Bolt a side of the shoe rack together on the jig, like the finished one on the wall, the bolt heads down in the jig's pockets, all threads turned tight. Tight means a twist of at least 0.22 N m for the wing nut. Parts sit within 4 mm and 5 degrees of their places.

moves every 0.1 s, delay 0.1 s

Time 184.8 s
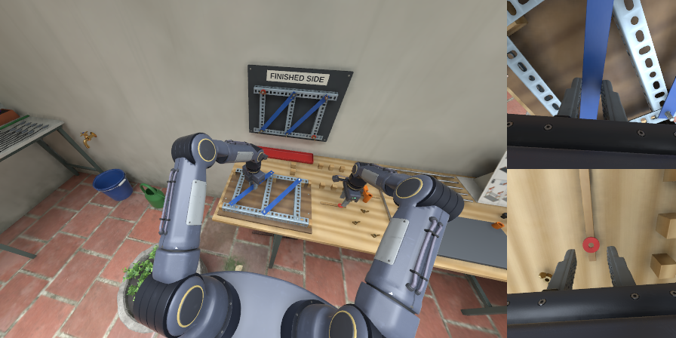C547 R612686366500600499521500598038e598584303 L498678384500600499570500428024e459574334

R499514499500500500462 L499505499
R500507499 L499504499
R500502499 L499504499
L499505499
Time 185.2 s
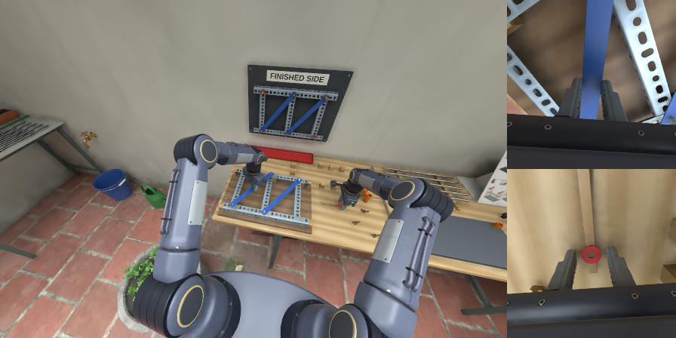C547 R613695365500600500521500598038e599588304 L498681384499600500570500428024e459575335

L499505499
L499505499
L500504499
hold
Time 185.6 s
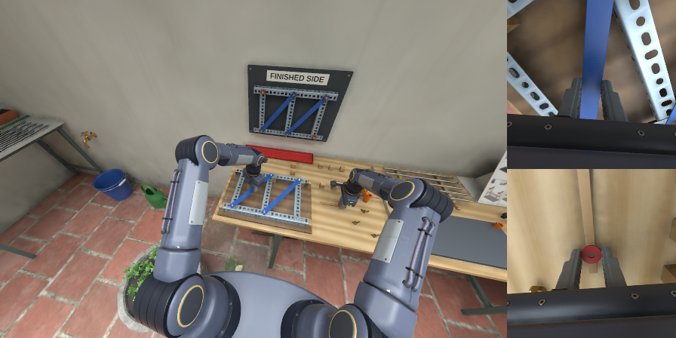C547 R613695365500600500521500598025e599588304 L498684384499600500570500428024e459577335

hold
hold
L499499499501500500514
hold
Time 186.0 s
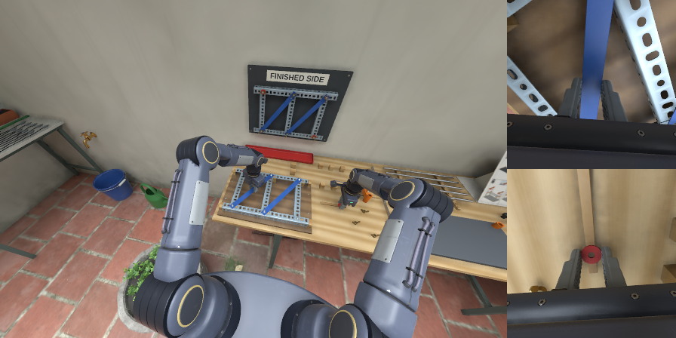C547 R613695365500600500521500598025e599588304 L498684384499600500570500428024e460577336

hold
hold
hold
hold
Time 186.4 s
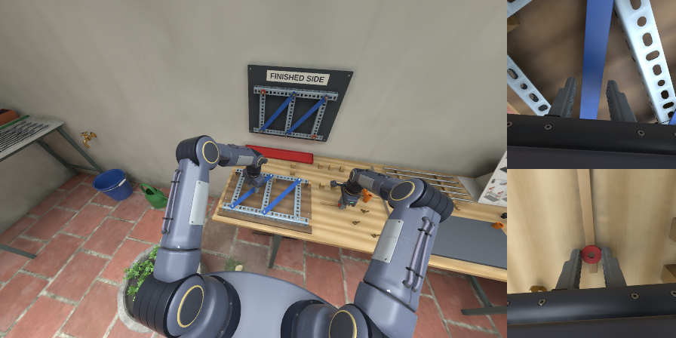C547 R613695365500600500521500598025e599588304 L498684384499600500570501428038e460577335

R499492499 L499492499e495500500
R499478499 L499478499e493492496
R497461499501505500500 L496462497500498500500
R493449497500512500500 L493450494500494500500
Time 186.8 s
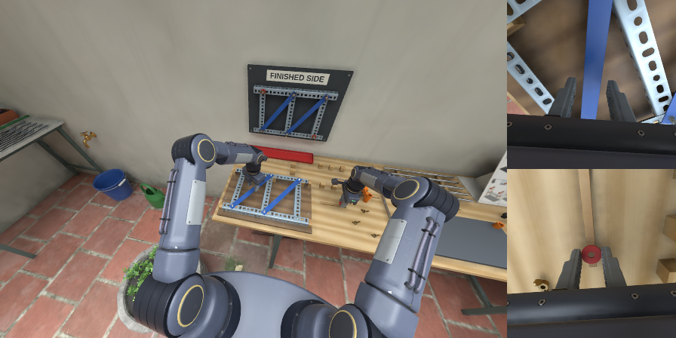C547 R613691365500600500521500598025e599585303 L498680384499600500570501428038e458575334

R481448492500520500500 L482451489500490499500
R463457486500528500500 L466461482500487499500
R449473482499532500500 L453477475499486500500
R441487480499534500500 L447489472499486500500
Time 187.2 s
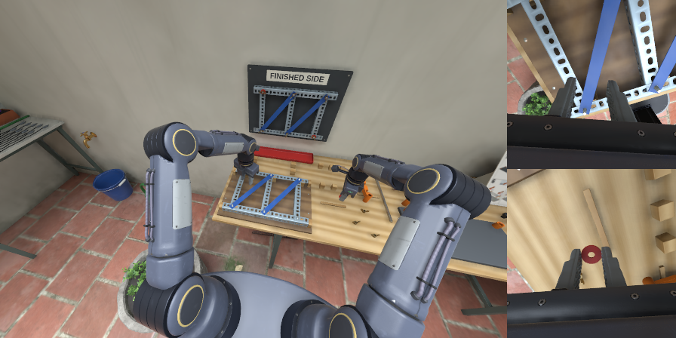C547 R605671362500600501547499588025e593569297 L490661380500600501579500438038e450561326

R438497478500534500500 L446498471500486500500
R436500477500535500500 L445500470500486500500
R437500477500534501500 L445499469500486500500
R438500478500535501500 L444499469499486500500
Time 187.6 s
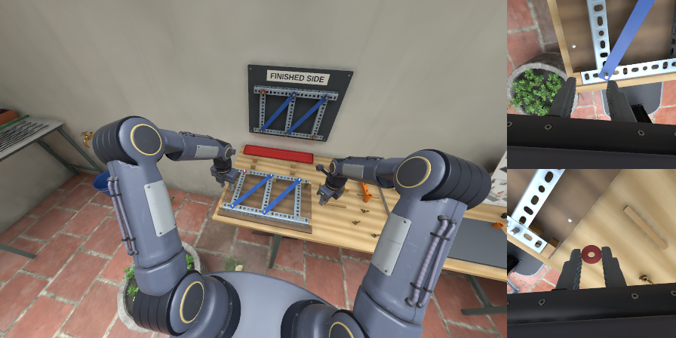C547 R576668353501600500587499549025e579557295 L465659367500600501591500458038e438551314

R444501480500535500500 L446500471499486501500
R451503482500534500500 L449500472500486501500
R465508487500528501500 L456499475500486500500
R483514493500518501500 L465499480500486500500
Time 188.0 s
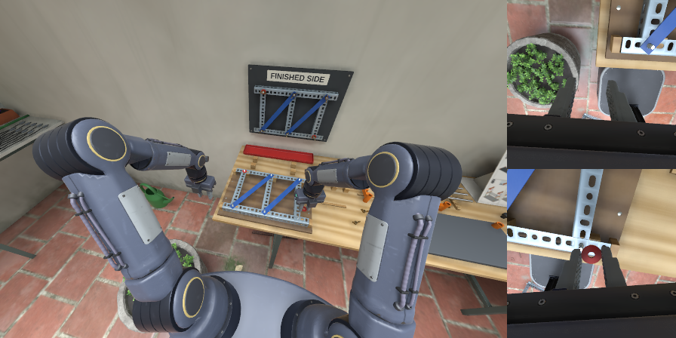C547 R555669346501600500600499507025e562551295 L445659356500600500597500475038e429545302

R495514497500508501500 L478499487500490500500
R500507499 L491499494500495501500
hold
R501499499500500500500
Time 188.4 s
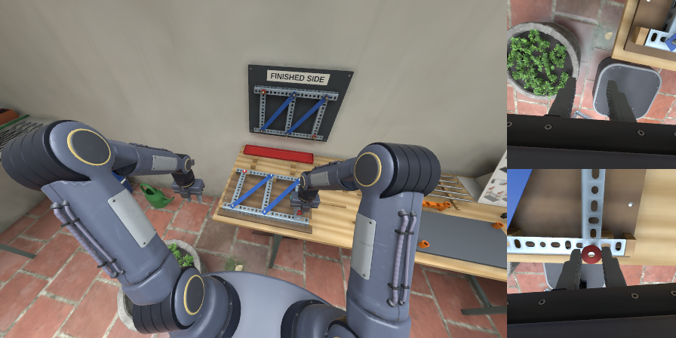C547 R550674344500600500600500490025e558552297 L434659351500600500600500490038e425543297

hold
L500499499
hold
hold
R501499499
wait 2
R501500499
R501501499
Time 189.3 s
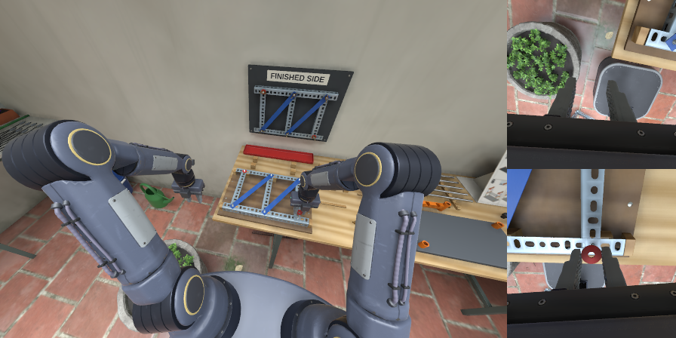C547 R551674344500600500600500490025e558552297 L434659351499600500599501490038e426543297

R500508495
R500514492
R501514493
R501510497
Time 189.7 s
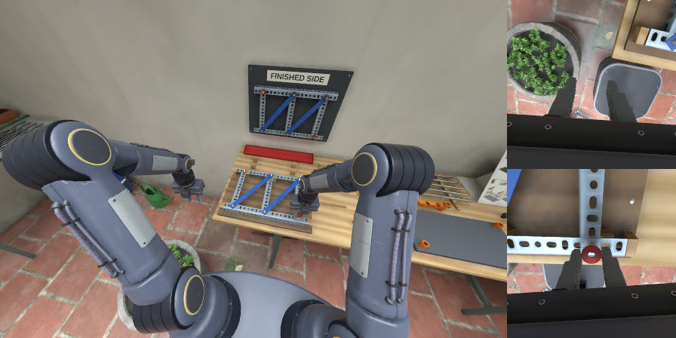C547 R551678342500600500600500490025e558554299 L434659351499600500599501490038e426543297

R501507499
R500505499
R500505499
R500506499
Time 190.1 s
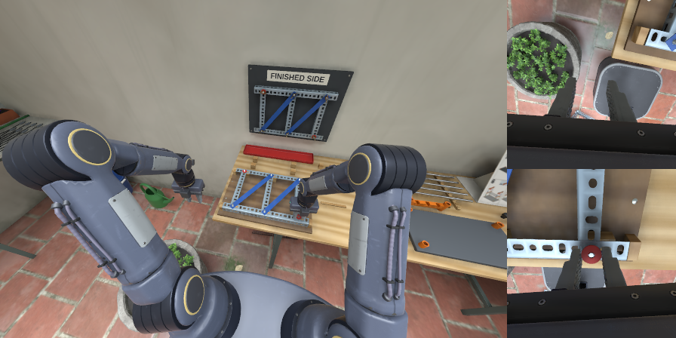C547 R551681342500600500600500490025e557556301 L434659351499600500599501490038e426543297

R500507499
R500506499
R501504499
R501501499
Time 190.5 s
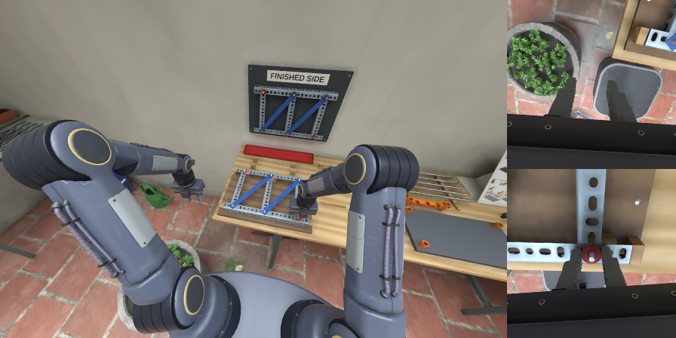C547 R551684342500600500600500490025e557557302 L434659350499600500599501490038e426543297

hold
hold
R500499499500500500515
hold
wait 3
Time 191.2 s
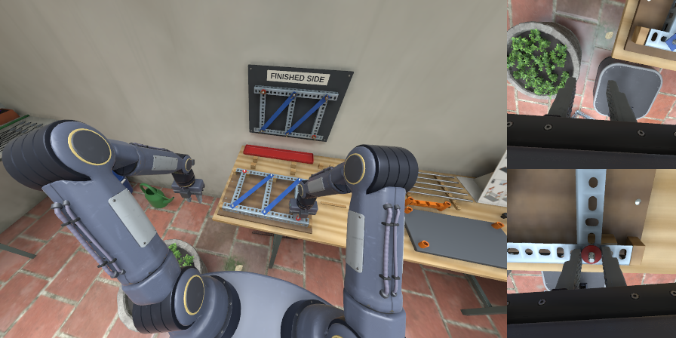C547 R551684342500600500600500490025e557558303 L434659350499600500599501490038e426543297

hold
R501491499 L509499497500507500489
R501477499 L524499493500519500500
R504462498501504500487 L541499489500527500500
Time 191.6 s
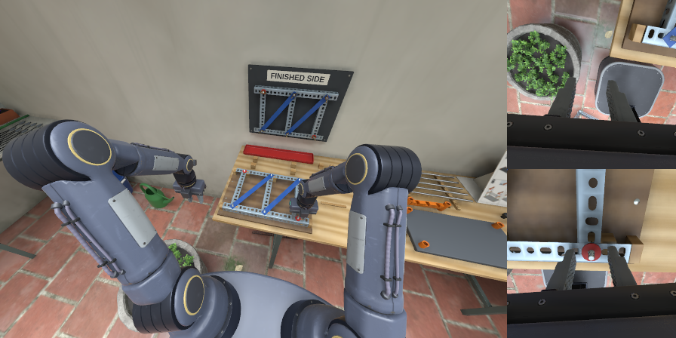C547 R551683342500600500600500490040e557557302 L436659350500600500599500486038e426543297

R510451496500511500500 L554499486500530500500
R523452493500517500500 L562499485500531500500
R540462490500521500500 L566500484500531500500
R553480486499522500500 L564500484500530500500
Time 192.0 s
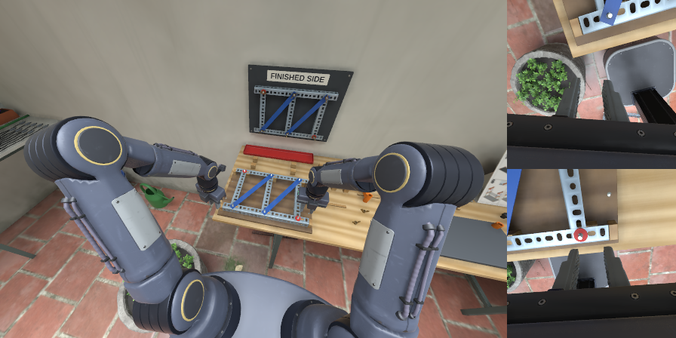C547 R556664341500600501597500476030e560546289 L457659345499600500584501446027e431542299

R560492485500523500500 L563500484500531499500
R561498484500523500500 L555499485499530499500
R561499484500523500500 L543499488500530500500
R563499484500524500500 L529499492500524500500
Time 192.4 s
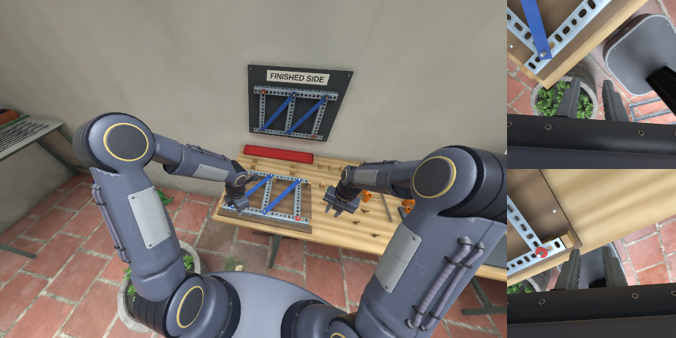C547 R583659334500600500581501442027e569543282 L485659338499600500547500412027e440544305

R562500484500523499500 L513500497500512499500
R561500484500523499500
R561499485500523500500
R562499484500523500500 L499499499500499500500
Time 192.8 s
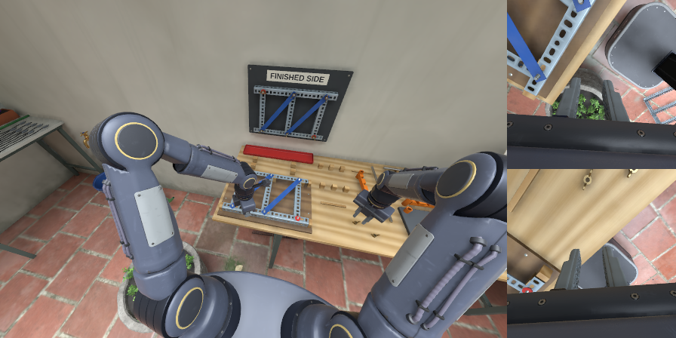C547 R609659328500600500556500417027e578545280 L490659337500600500532500405027e443545308

R561499484500523499500
R562499484500523499500e520515509
R560499485500523500500 Le498502503
R560499484500523500500
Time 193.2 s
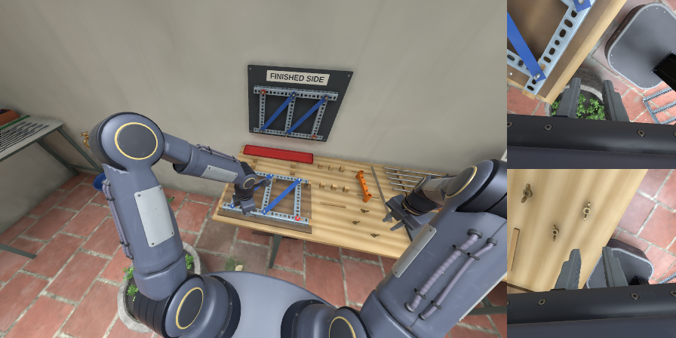C547 R635659321500600500526500403027e587550282 L490659337500600500532500405027e443545308

R558499485500523500500
R549499487500523499500
R541499489500523499500
R525499493501518499500
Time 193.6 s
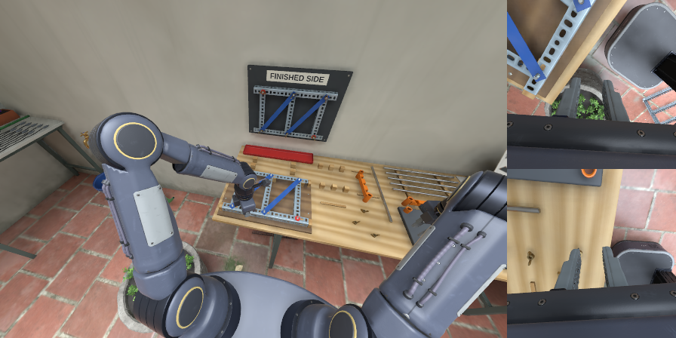C547 R659659315500600500491500400027e597559284 L490659337500600500532500405027e442545308

R510499497
R501499499500502500500
hold
hold
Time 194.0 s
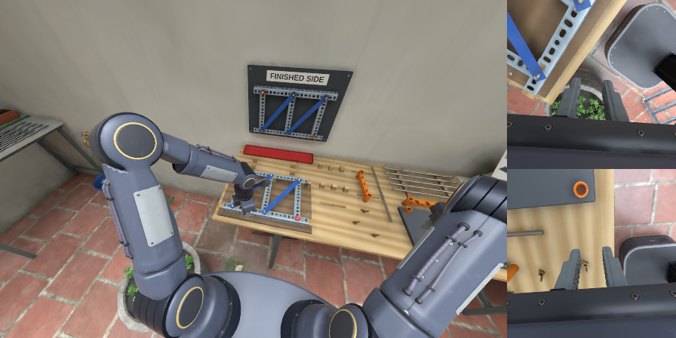C547 R663659314500600500479500402027e601563285 L490659337500600500532500405027e442545308

B500498500
B501493500
B502486500
B503479500
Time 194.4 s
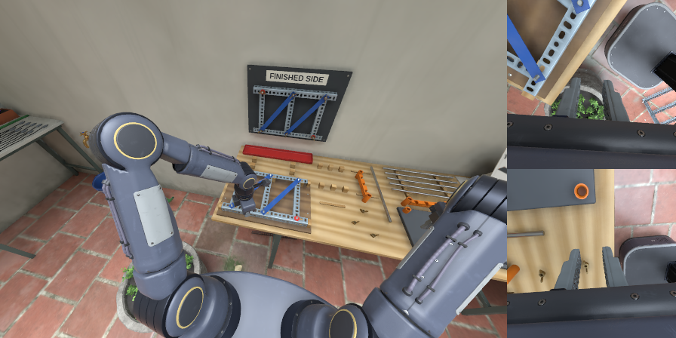C547 R664659314500600500479500402027e601563285 L490659337500600500532500405027e442545308

B504471500
B505464499
B505458499
B506451499
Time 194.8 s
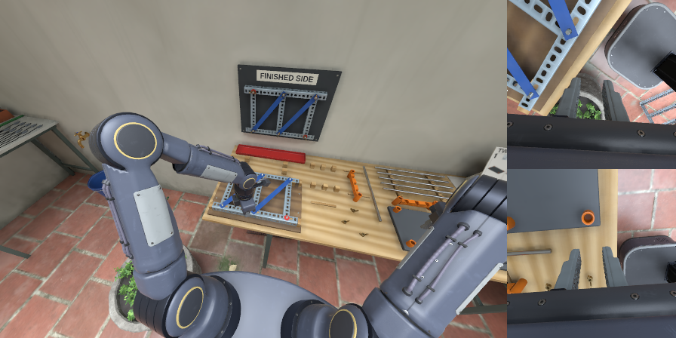C547 R664659314500600500479500402027e599563285 L490659337500600500532500405027e440545308

B507446500
B508442500
B508438499
B509433499
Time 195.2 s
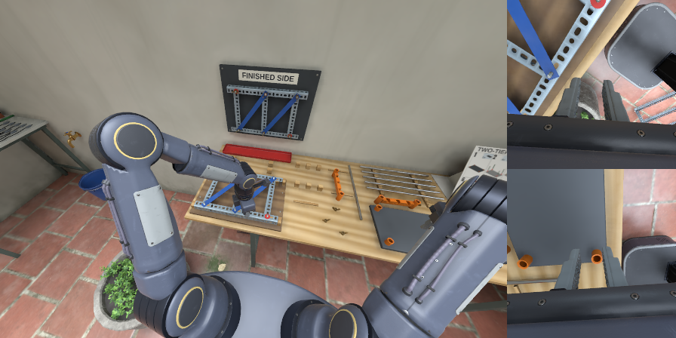C547 R664659314500600500479500402027e598563285 L490659337500600500532500405027e439545308

B509431499
B510428499
B510428499
B510428499
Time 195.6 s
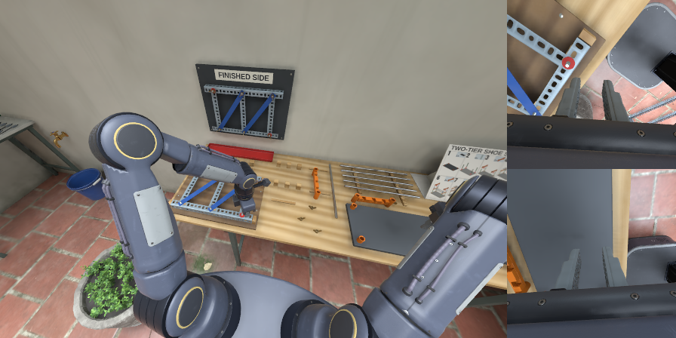C547 R663659314500600500479500402027e597563286 L490659337500600500532500405027e438545309

B509427499
B509429499
B509431499
B509433499
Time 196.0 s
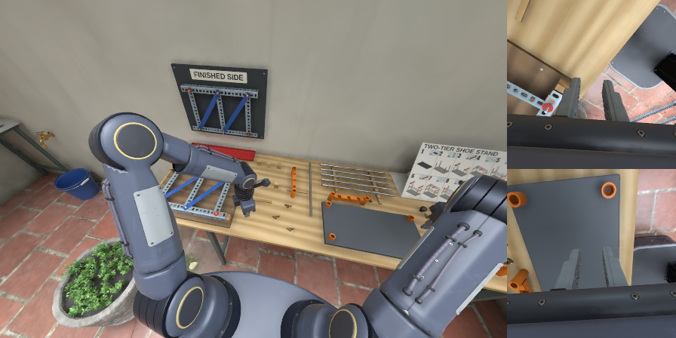C547 R663659314500600500479500402027e597563286 L490659337500600500532500405027e438545309

B509437499
B508442500
B507447500
B506453499
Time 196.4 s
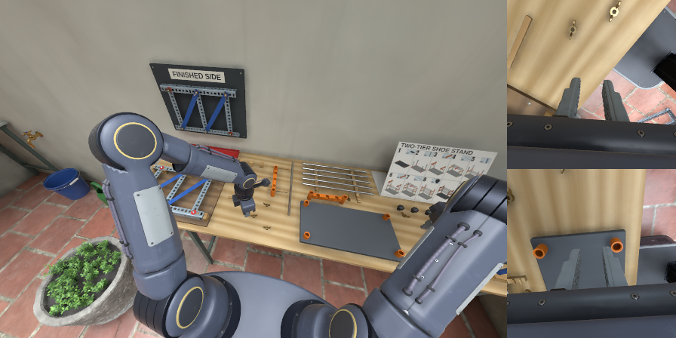C547 R663659314500600500479500402027e597563285 L490659337500600500532500405027e438545308

B505459499
B505464500
B504472500
B503478500
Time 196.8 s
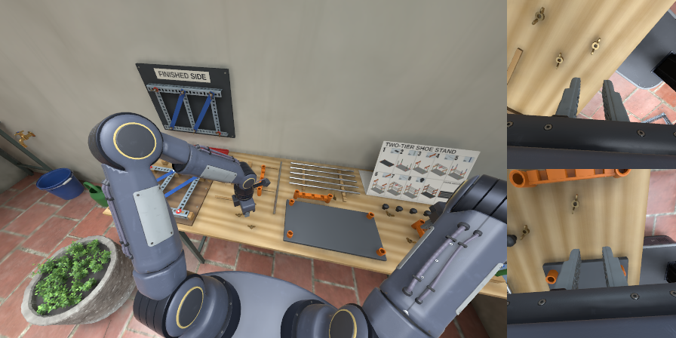C547 R663659315500600500479500402027e598563285 L490659337500600500532500405027e440545308

B501486500
B501493500
hold
hold
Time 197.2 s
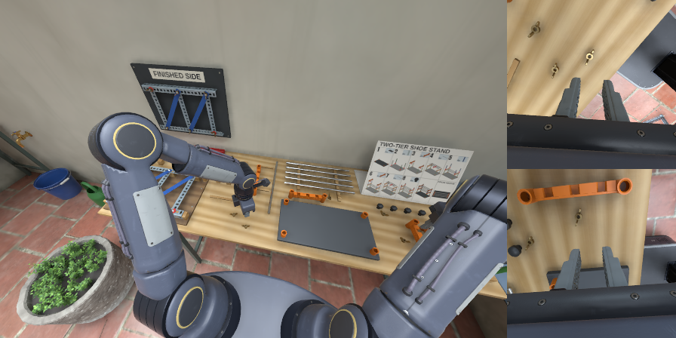C547 R663659315500600500479500402027e600563285 L489659337500600500532500405027e441545308

hold
hold
hold
hold
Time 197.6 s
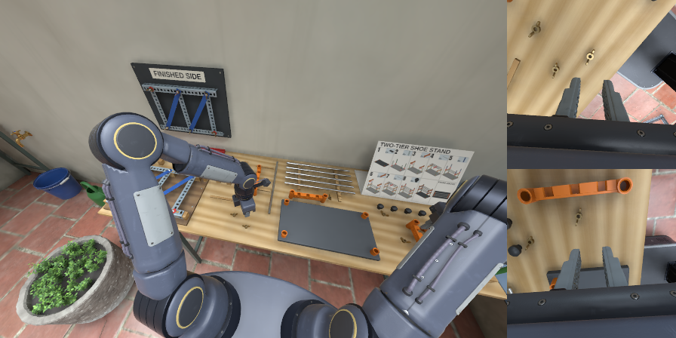C547 R663659314500600500479500402027e601563285 L490659337500600500532500405027e442545308

hold
R505510504 L498512500
R510522509 L497525500
R513533512 L497535501
R513537511 L497538501
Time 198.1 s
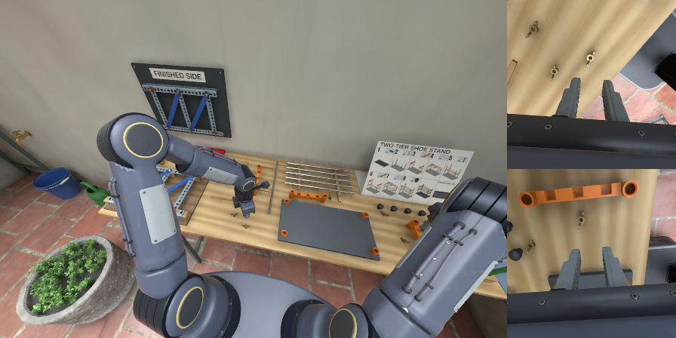C547 R665662316500600500479500402027e603567288 L490662337500600500532500405027e444547312

R508535507 L498534500
R502527502 L499526499
R499514500 L499515499
R499504499
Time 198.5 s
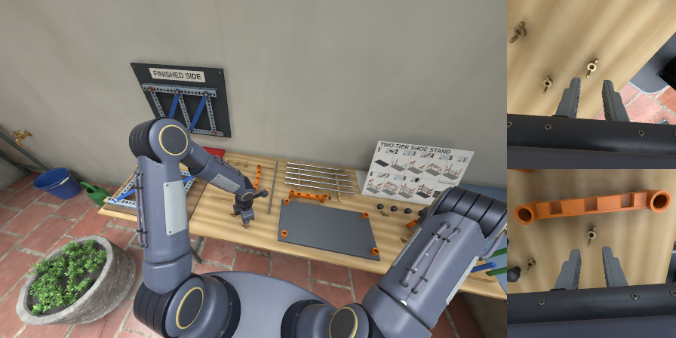C547 R669678320500600500479500402027e608579291 L489679338500600500532500405027e450554320

hold
hold
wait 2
R498498499
hold
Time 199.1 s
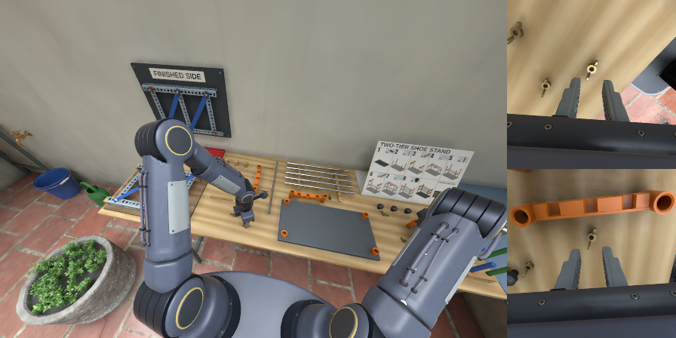C547 R670680320500600500479500402027e609580291 L489680338500600500532500405027e451555320

hold
hold
R499510500500501500500 L498511499
R499522500 L498523499
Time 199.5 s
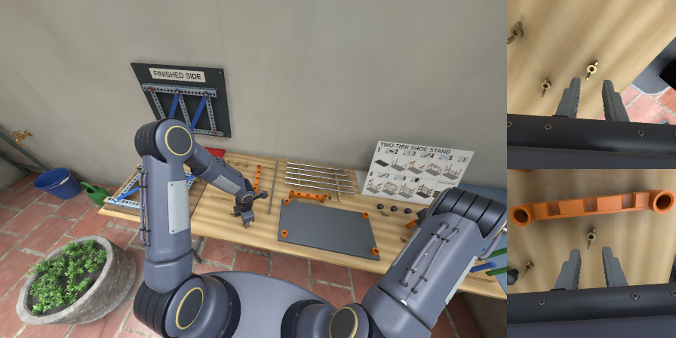C547 R669680320500600500479500402027e609580291 L489680338500600500532500405027e451555321

R500530500 L500530499
R500529499 L500529499
R499523498 L499523499
R498515499 L498515499
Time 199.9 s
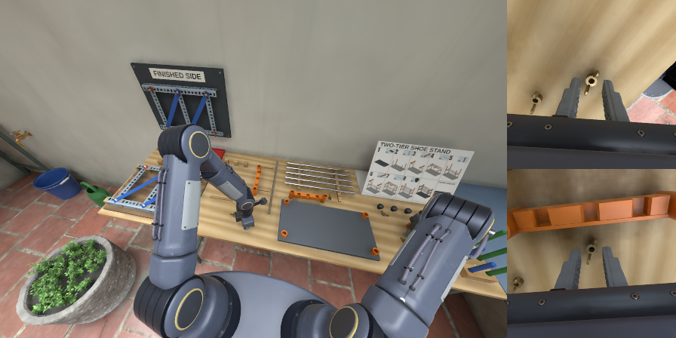C547 R670692320500600500478500402027e611587293 L489693337500600500532500405027e458562326

R499507500 L499508499500500499500
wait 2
R499498499500500500473 L499499499500500500473
hold
R499499499 L499500500
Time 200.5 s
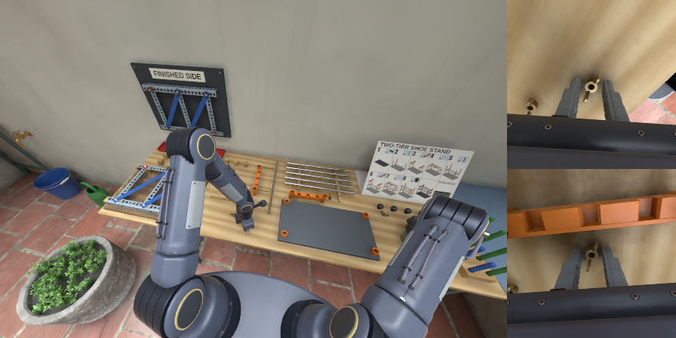C547 R670696320500600500478500402027e612590293 L489696337500600500532500405027e460565328

hold
hold
hold
hold
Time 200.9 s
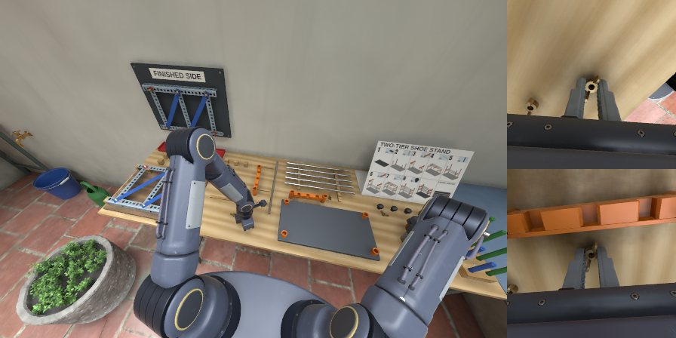C547 R670696320500600500478500402014e612590293 L489696338500600500532500405014e460565328

hold
R499483499 L499485499
R499464499 L499470499500498500500
R498446500500499499500 L498462499500487500500
R494438501500494500500 L497463499500473500500
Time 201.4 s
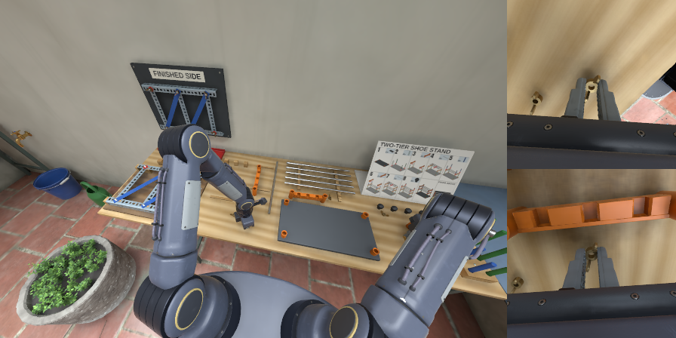C547 R670689320500600500478500402014e610585292 L489690338500600500533500406014e456561325

R485436504500476500500 L497466500500460500500
R472443508500458500500 L497471500500451500500
R456463514499450500500 L496474499500448500500
R443481519499448500500 L494474500500447500500
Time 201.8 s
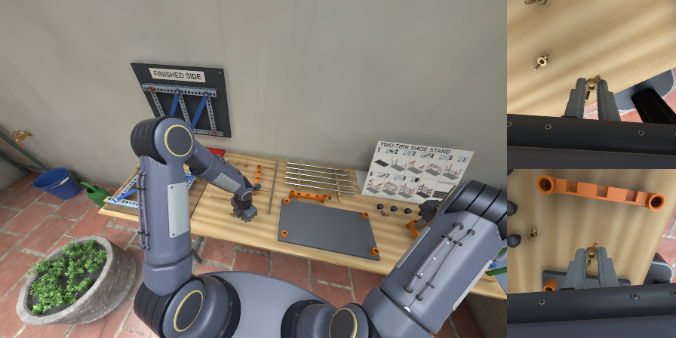C547 R664664322501600501512501401014e603567287 L488675338500600500577500437014e453550315

R437494521499448500500 L491474501499448500500e495485479
R434498521500447501500 L489475501500448500500
R433499521500447501500 L484478502500447500500
R436499521500448500500 L481482502500448500500
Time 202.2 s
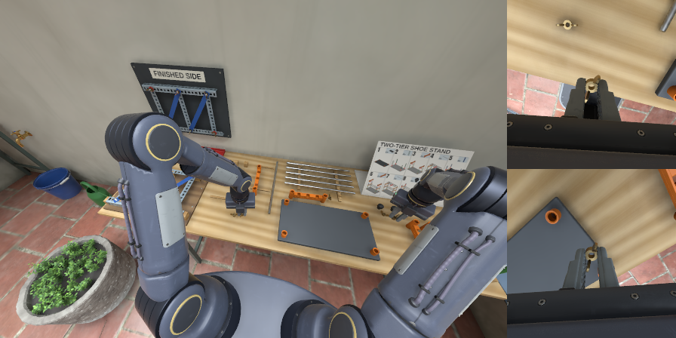C547 R638659331500600500579500438014e593556284 L485664338500600500600500510014e452543305

R436499521500448500500e482491503 L478488503500448500500
R436499521500448500500 L476494503500448500500
R435499521500448500500 L476498503500447500500
R435500521500448500500 L478499502500448500500
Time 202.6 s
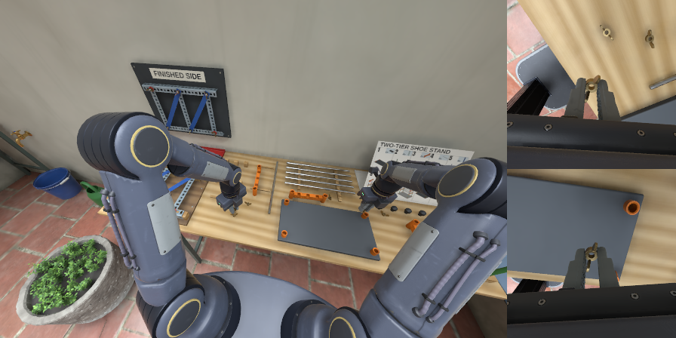C547 R611659340500600500599500511014e586551284 L476659340500600500564500577014e451539298

R436500521500448501500 L482500502500449501500
R435499522500447501500 L484500502500447501500
R436499521500448500500 L487500501500447501500
R437500520500448500500 L489499500501452500500
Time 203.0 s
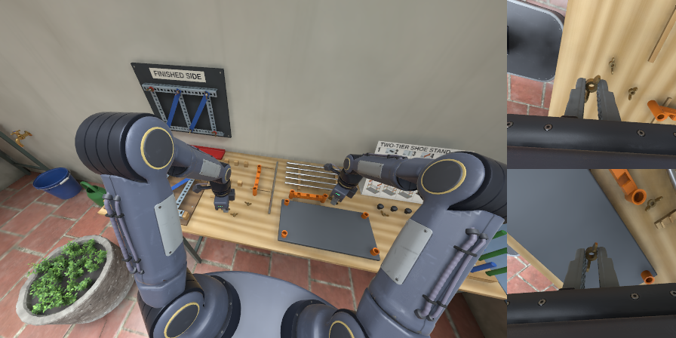C547 R583659350500600500562500578014e581551288 L468659341500600500491500600014e454538296

R435499521500447500500 L494499500501468500500
R436499521500448500500
R435499522501447501500
R435500521501447501500 L499500499
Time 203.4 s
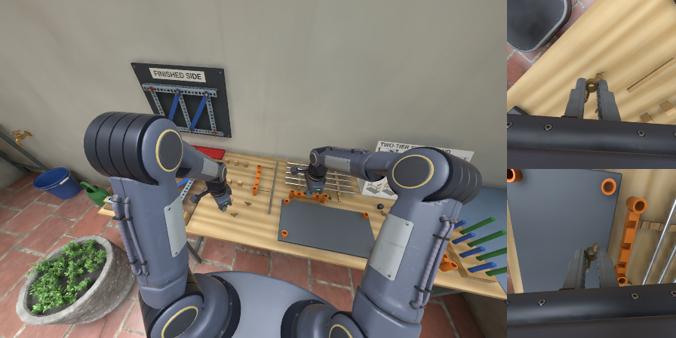C547 R556659359501600499490501600014e574556297 L466659341500600500447500585014e458537295

R438500520500448500500
R439499519500447500500
R451499516501448501500
R464499511501451501500
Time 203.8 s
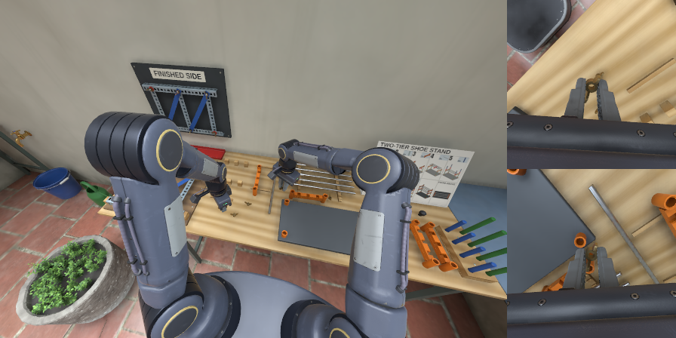C547 R529659368501600499423501563014e565566308 L466659341500600500447500585014e458537295

R482500505500470500500
R494500501500489500500
hold
hold
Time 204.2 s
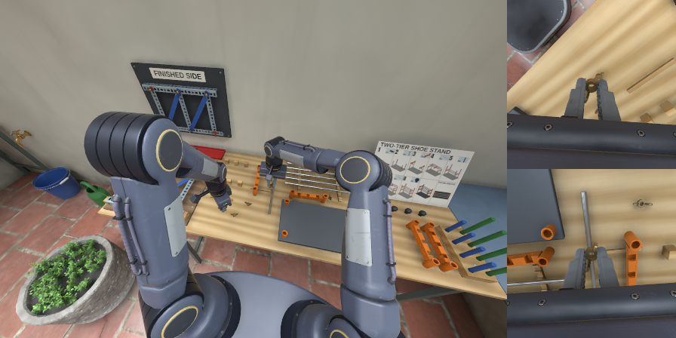C547 R519659372500600500402500521014e561571312 L466659341500600500447500585014e458537295

hold
hold
R501499499
R502500498 L501499499
hold
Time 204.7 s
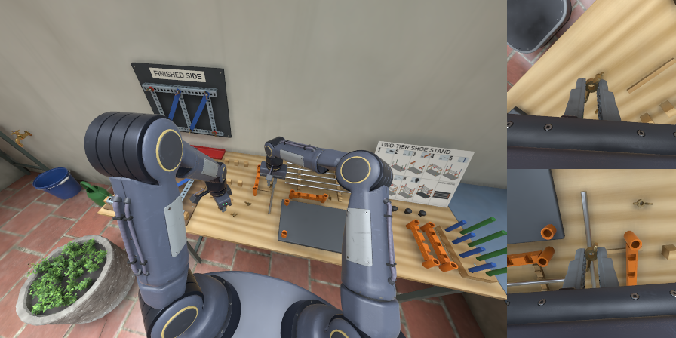C547 R520659372500600500402500522014e561571312 L466659341500600500447500585014e458537295

hold
R500499499
hold
B500502500
B500507500
B500514500
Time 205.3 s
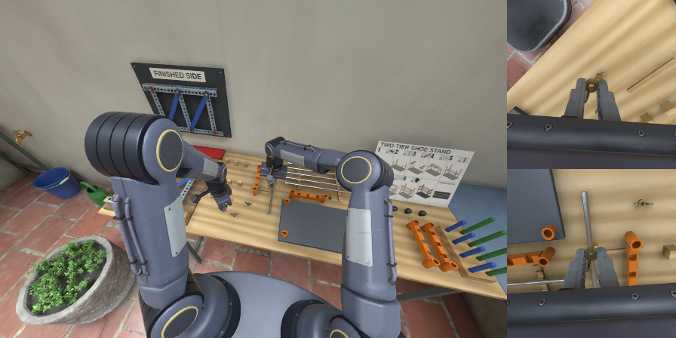C547 R520659372500600500402500522014e561571312 L466659341500600500447500585014e458537295

B501522500
B501530500
B501537499
B501543499
